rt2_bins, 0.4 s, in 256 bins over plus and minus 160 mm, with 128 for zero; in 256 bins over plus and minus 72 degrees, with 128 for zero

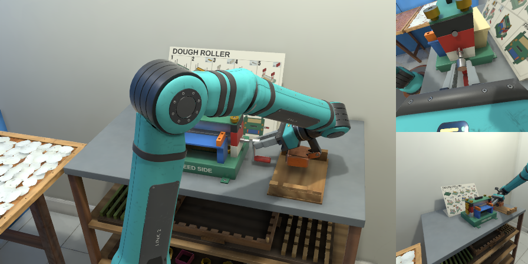R 489 -353 86, 30 84 -45, 94 -34 -1, 21. Base. Camera -545 -185 737, 86 1 -50, -2 -100 -5

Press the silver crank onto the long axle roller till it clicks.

0 130 132 127 128 127 128 231 128 128 128
